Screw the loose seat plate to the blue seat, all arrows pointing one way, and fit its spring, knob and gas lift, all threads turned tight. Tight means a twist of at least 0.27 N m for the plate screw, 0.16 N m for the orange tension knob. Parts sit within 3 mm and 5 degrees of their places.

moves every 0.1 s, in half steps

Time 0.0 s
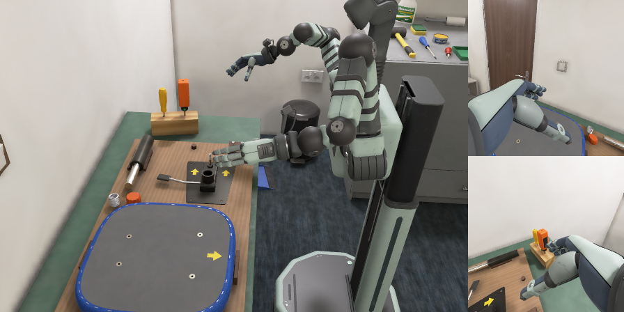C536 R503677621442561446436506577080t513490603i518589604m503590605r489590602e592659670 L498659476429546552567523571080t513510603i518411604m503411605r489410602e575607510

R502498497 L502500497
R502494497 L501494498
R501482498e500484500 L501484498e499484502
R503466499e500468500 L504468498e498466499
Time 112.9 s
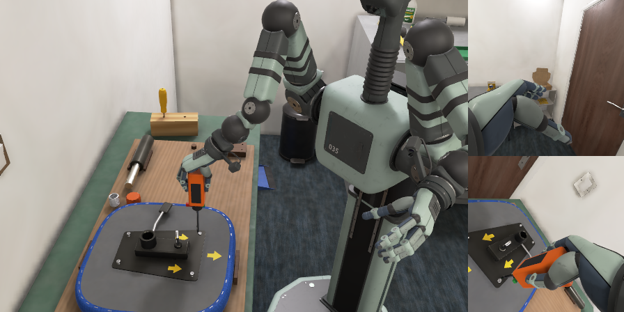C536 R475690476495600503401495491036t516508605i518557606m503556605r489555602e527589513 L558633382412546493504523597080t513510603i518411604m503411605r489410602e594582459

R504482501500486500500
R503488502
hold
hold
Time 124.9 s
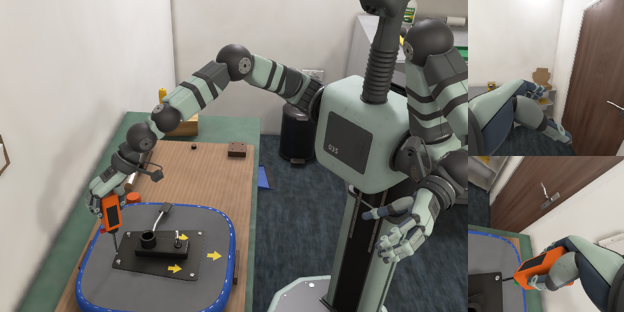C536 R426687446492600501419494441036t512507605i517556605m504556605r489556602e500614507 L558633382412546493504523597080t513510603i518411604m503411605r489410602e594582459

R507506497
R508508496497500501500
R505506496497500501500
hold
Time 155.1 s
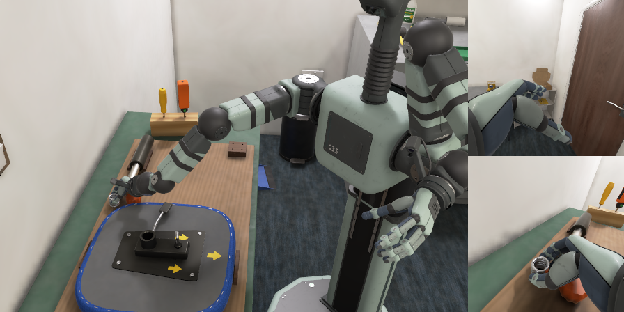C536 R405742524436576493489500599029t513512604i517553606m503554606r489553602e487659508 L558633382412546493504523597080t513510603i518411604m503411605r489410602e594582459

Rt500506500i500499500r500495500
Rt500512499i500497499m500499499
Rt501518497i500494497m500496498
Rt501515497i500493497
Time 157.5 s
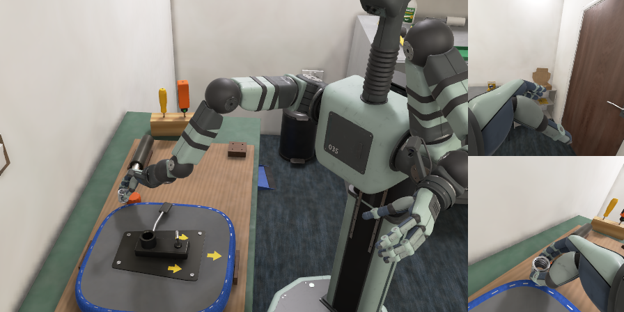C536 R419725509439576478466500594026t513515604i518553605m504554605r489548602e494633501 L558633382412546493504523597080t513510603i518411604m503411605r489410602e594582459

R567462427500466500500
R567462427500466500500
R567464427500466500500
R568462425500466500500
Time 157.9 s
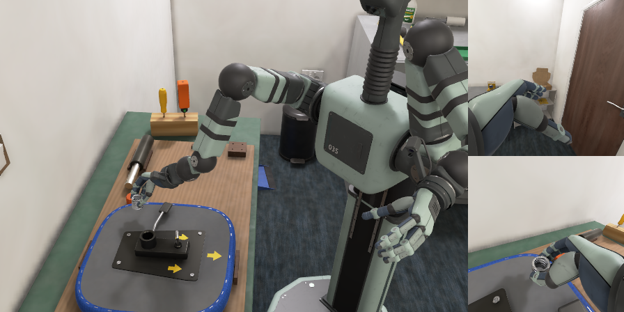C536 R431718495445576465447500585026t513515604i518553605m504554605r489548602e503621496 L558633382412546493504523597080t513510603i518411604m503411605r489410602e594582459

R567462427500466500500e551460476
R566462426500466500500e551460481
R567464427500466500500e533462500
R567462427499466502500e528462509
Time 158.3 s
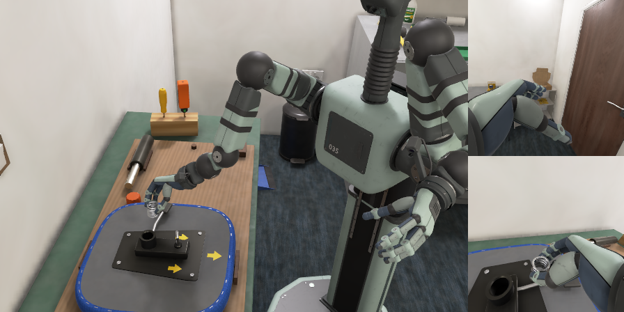C536 R448710477457576452425500566026t513515604i518553605m504554605r489548602e513612494 L558633382412546493504523597080t513510603i518411604m503411605r489410602e594582459

R564462427499466502500e522466514
R563464429500468500500t502516497e518468517
R555468438500472500500e517474514
R546476449500476500500
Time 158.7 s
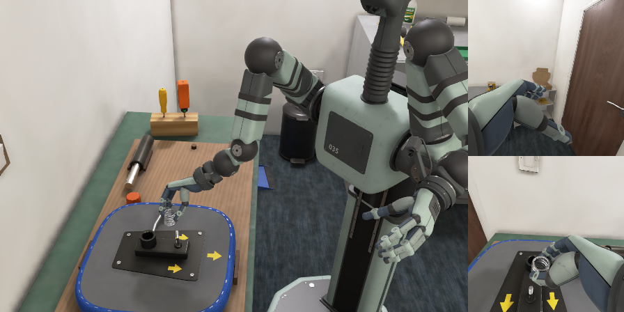C536 R461702462469576443412500548026t513515604i518553605m504554605r489547602e517605496 L558633382412546493504523597080t513510603i518411604m503411605r489410602e594582459

R529496467500484500500
R514514485500492500500
R504516498
hold
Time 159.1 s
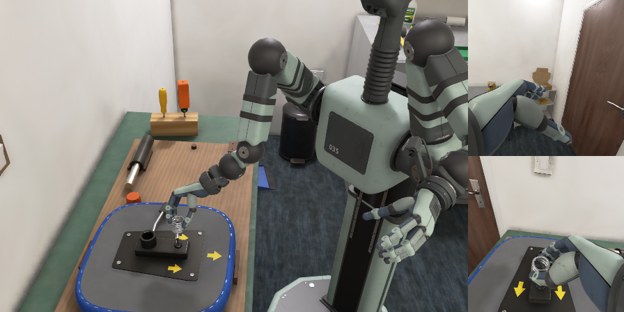C536 R465703457473576441409500541025t514515604i518553605m504554605r489547602e519606495 L558633382412546493504523597080t513510603i518411604m503411605r489410602e594582459

R501498503
hold
R502498504
R500508512
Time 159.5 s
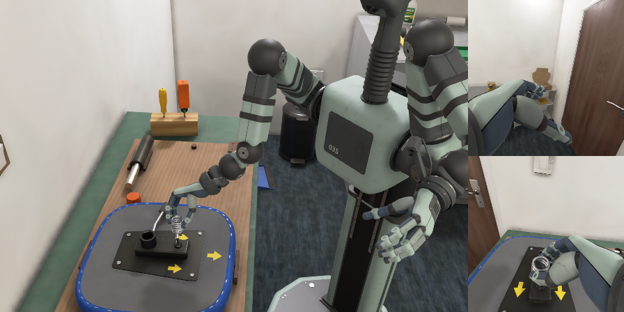C536 R465704457473576441409499541025t514515604i518553605m504554605r489547602e519606495 L558633382412546493504523597080t513510603i518411604m503411605r489410602e594582459

R496518517
R496532514
R497540508e471536490
R501546503e462544492
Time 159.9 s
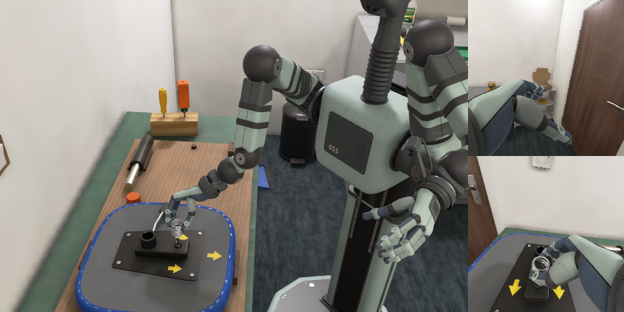C536 R464710459473576441409500541025t514515604i518553605m504554605r489547602e515610493 L558633382412546493504523597080t513510603i518411604m503411605r489410602e594582459

R502548501e466548490
R502542504e481540485
R501528503
R502516501
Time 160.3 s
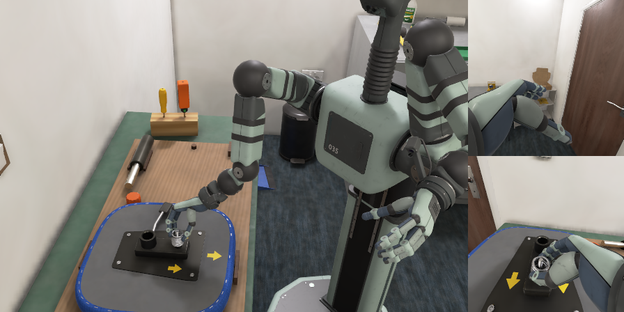C536 R464718459474576441409500541025t514515604i518553605m504554605r489547602e510618491 L558633382412547493504523597080t513510603i518411604m503411605r489410602e594582459

R502510501
R502506501
R502504501t500512498i499493498m500496499
Rt500504500i500498500m500498500
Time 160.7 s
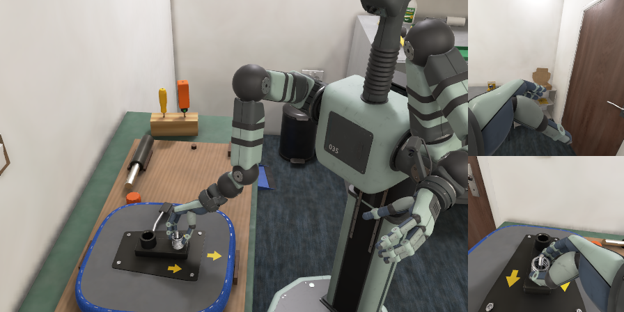C536 R464720459473576441409500541026t514515604i518553605m504554605r489547602e510620490 L558633382412546493504523597080t513510603i518411604m503411605r489410602e594582459

Rt500499500i500501500m500501500
Rr500501500
Rr500502500
Rt500499500i500501500m500501500r500502500
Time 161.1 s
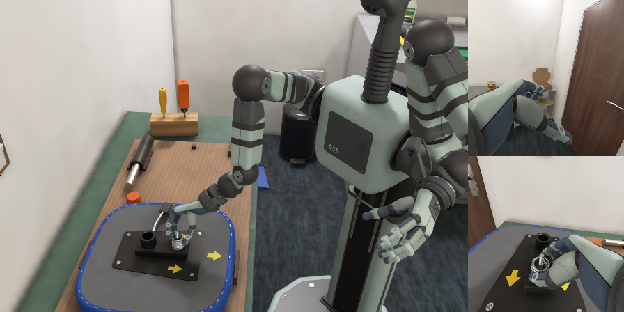C536 R464720459473576441409500541029t513513605i518555606m503556606r489548602e510620490 L558633382412546493504523597080t513510603i518411604m503411605r489410602e594582459

Rt501497500i500503500m500503500r500504500
Rt500494499i500509499m500509499r500508500
Rt500495500i500511500m500510500r500511500
Rt499498500r500512500
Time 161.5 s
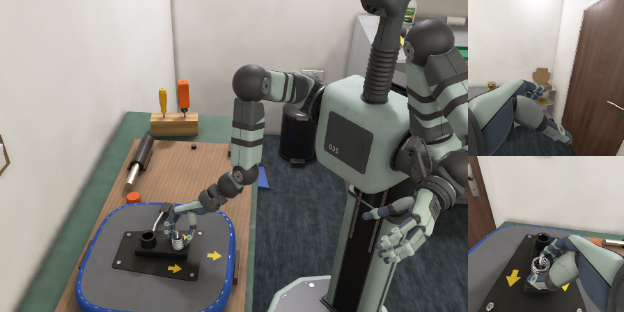C536 R464720459474576441409500541042t514509604i518563605m503563605r489556602e510620490 L558633382412546493504523597080t513510603i518411604m503411605r489410602e594582459

Rt499502500i500504500m500503500r500511500
R501500503t499503500
Rt500503500
Rt500502500
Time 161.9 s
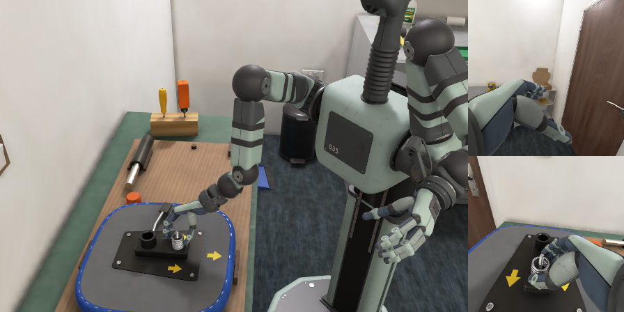C536 R464720459474576441409500541043t513511604i518567605m503566605r489567602e510620490 L558633382412546493504523597080t513510603i518411604m503411605r489410602e594582459

hold
hold
R503472502
R501444506
R491428518504494501500
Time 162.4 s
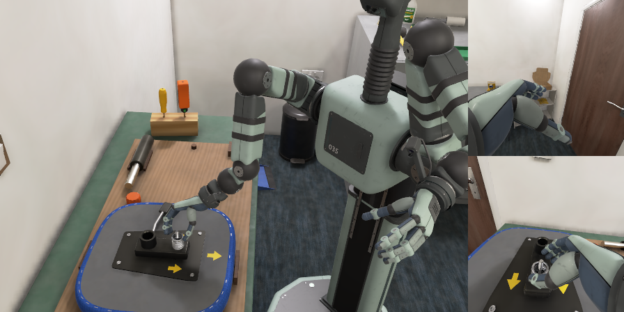C536 R464715459473576441409500541042t513512604i518567605m503566605r489567602e511615492 L558633382412546493504523597080t513510603i518411604m503411605r489410602e594582459

R480432535511486498500t500499500i500502500m500502500r500502500
R467456555517476497500t500495500i500505500m500506500r500505500
R456488567519470496500t500492500i500508500m500509500r500508500
R451504571519468496500t500491500i500509500m500509500r500509500
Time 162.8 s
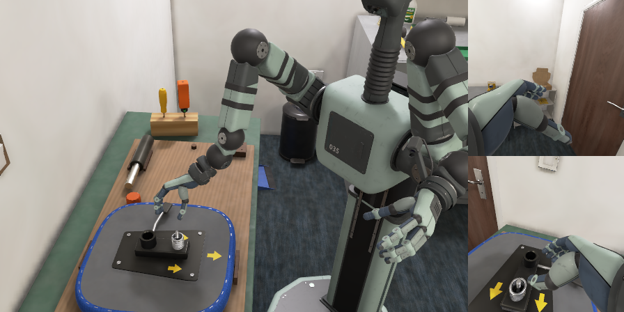C536 R459706467481581445404498529048t513509604i518570605m503570605r489570602e507604509 L558633382412546493504523597080t513510603i518411604m503411605r489410602e594582459

R449506570521468497500
R453508572523468498500
R454510570524468499500
R457514570523468501500t500499500
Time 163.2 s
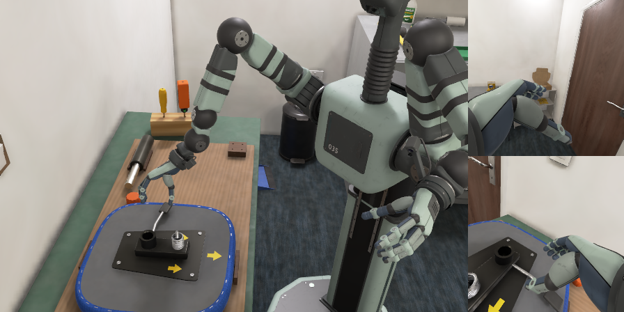C536 R448708484496590457400498504063t513502604i518578605m503577605r489578602e499603526 L558633382412546493504523597080t513510603i518411604m503411605r489410602e594582459

R455518569523468501500
R454524570522468503500
R454526570522468503500
R455530569521468504500
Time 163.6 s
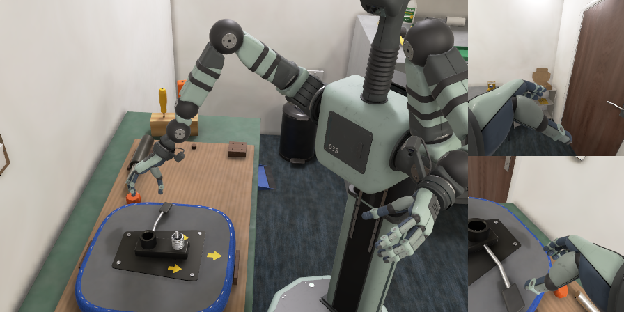C536 R439713496503595469401497484064t513501604i518578605m503577605r489578602e494608535 L558633382412546493504523597080t513510603i518411604m503411605r489410602e594582459

R456534567522468507500
R458538568522468507500
R458540568522468507500
R458542568521470509500
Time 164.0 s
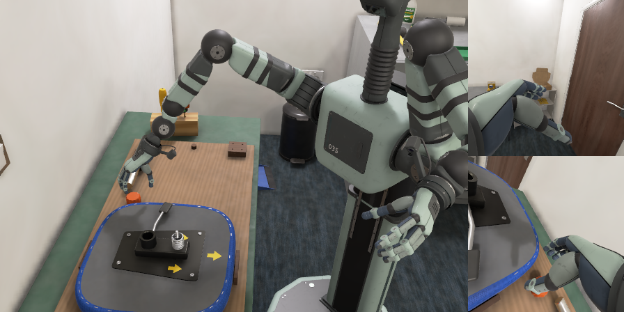C536 R428722513504599487409498458064t513501604i518578605m503577605r489578602e488618539 L558633382412546493504523597080t513510603i518411604m503411605r489410602e594582459

R459542566521470509500
R467544555517476507500
R476544540513482506500
R488540518507490504500
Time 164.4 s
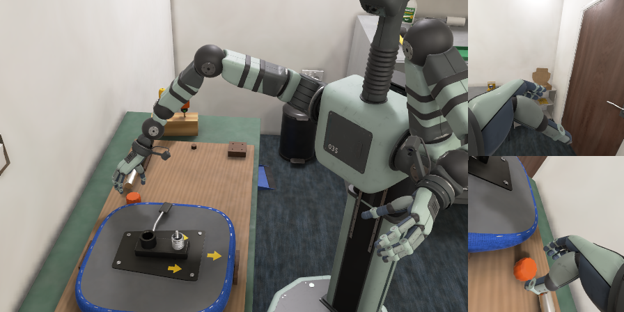C536 R421730524501600498418500443064t513501604i518578605m503577605r489578602e483629542 L558633383412547493504523597080t513510603i518411604m503411605r489410602e594582459

R497530505
R503516499
hold
hold
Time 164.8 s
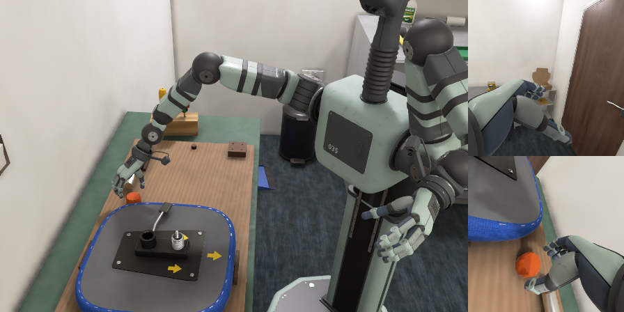C536 R419736525500600500419500441064t513501604i518578605m503577605r489578602e481634542 L558633382412547493504523597080t513510603i518411604m503411605r489410602e594582459

hold
hold
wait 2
R502496497
hold
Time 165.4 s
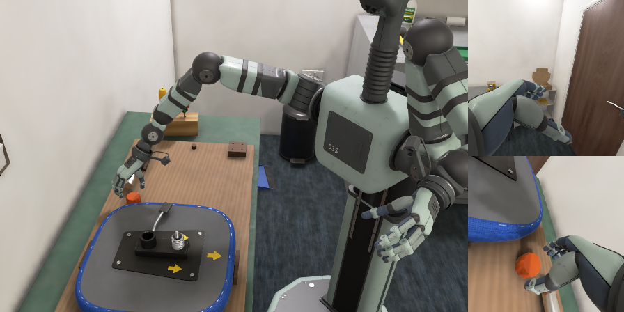C536 R419736525500600500419500441064t513501604i518578605m503577605r489578602e481634542 L558633383412546493504523597080t513510603i518411604m503411605r489410602e594582459

hold
hold
R508504491
R512512482
R510520485
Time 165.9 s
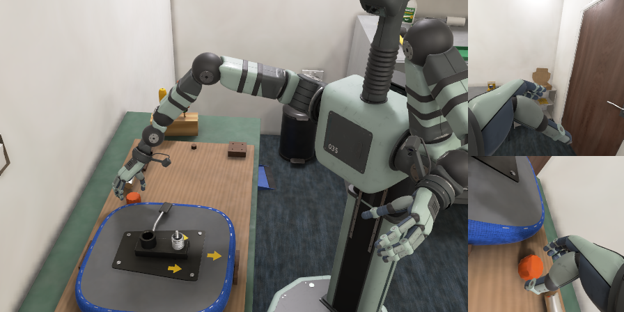C536 R420737523500600500419500441064t513501604i518578605m503577605r489578602e481634541 L558633383412546493504523597080t513510603i518411604m503411605r489410602e594582459

R504526493
R503524499
R503518499
R503508499
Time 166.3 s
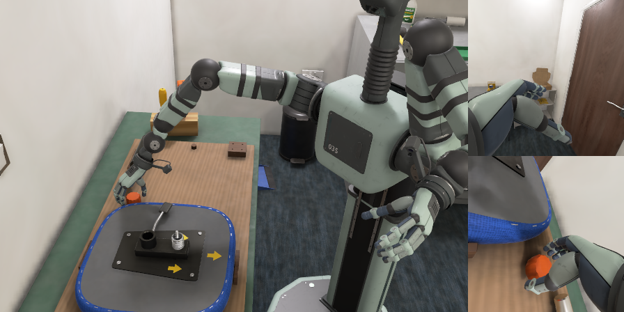C536 R421742522500600500419500441064t513501604i518578605m503577605r489578602e480638540 L558633382412547493504523597080t513510603i518411604m503411605r489410602e594582459

hold
hold
Rt500503500i500498500m500498500r500498500
Rt500506500i500495500m500495500r500495500
Ri500495500
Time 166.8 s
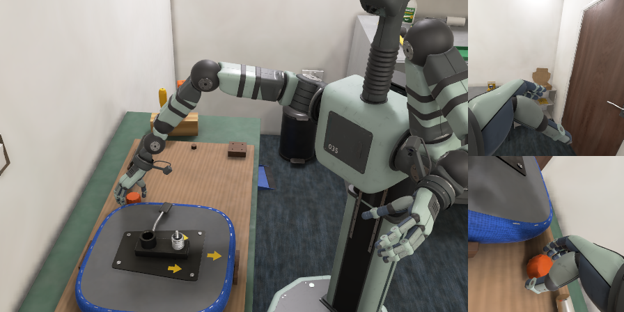C536 R421743522500600500419500441059t513503604i518575605m503575605r489576602e480639540 L558633382412546493504523597080t513510603i518411604m503411605r489410602e594582459

Rt500505500i500495500m500495500r500495500
Rt500505500i500495500m500495500r500495500
Rt500505500i500495500m500495500r500495500
Rt500505500i500495500m500495500r500495500
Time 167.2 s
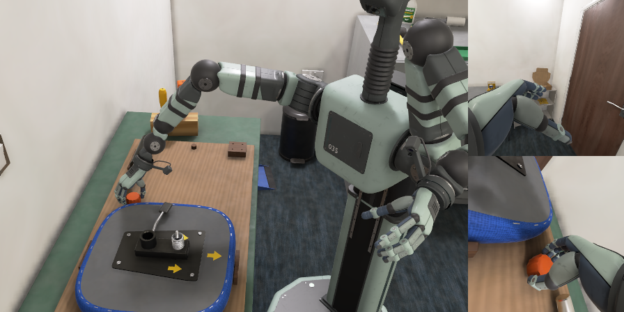C536 R421743522500600500419500441047t513509604i518569605m503569605r489569602e480639540 L558633383412546493504523597080t513510603i518411604m503411605r489410602e594582459

Rt500505500i500495500m500495500r500495500
Rt500504500i500495500m500495500r500495500
Rt500499500i500495500m500499500r500495500
Ri500495500r500495500
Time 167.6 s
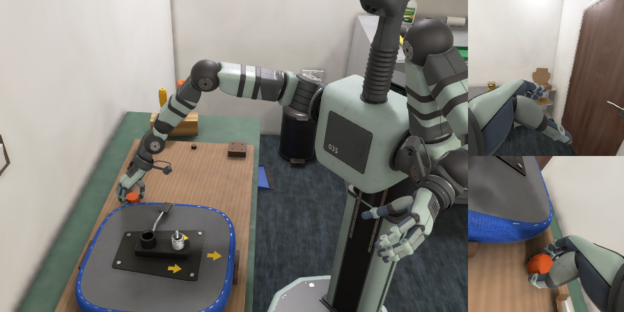C536 R421743522500600500419500441040t513511605i518563605m503566606r489563602e480639540 L558633382412546493504523597080t513510603i518411604m503411605r489410602e594582459

Rt500501500i499500500m500499500r500495500
Rt500511499i499497499m500497499
Rt501519497i500493498m500495498
Rt501520496i500491498m500494498r500497499
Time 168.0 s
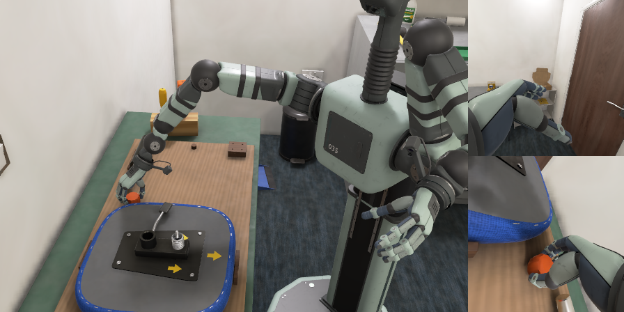C536 R421743522500600500419500441039t513512604i517562605m503565605r489560602e480639540 L558633383412546493504523597080t513510603i518411604m503411605r489410602e594582459

Ri500490498m500493498
Rt500519496r501496499
Ri500489498m500492499
Rt500520496
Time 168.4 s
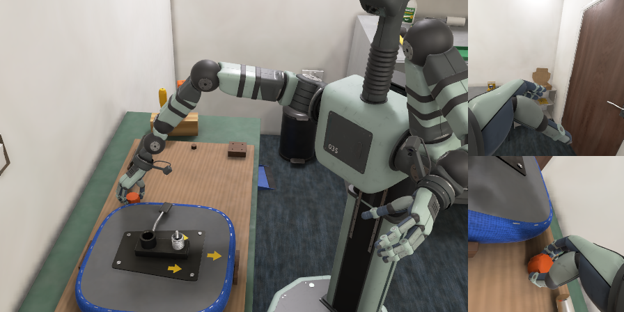C536 R421743522500600500419500441037t514513604i518562605m503565605r489559602e480639540 L558633382412547493504523597080t513510603i518411604m503411605r489410602e594582459

R502494501
R503474499t500521495i499489498
R505452496500496500500t500522495
R513438484502486501500
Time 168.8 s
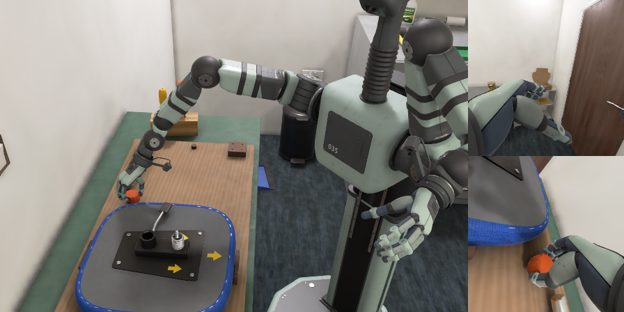C536 R421738522500600500420500440037t514513604i518561605m503564605r489559602e481635540 L558633383412547493504523597080t513510603i518411604m503411605r489410602e594582459

R523436472501476498500
R530444462501466498500
R532456459500462500500
R533464457500462500500
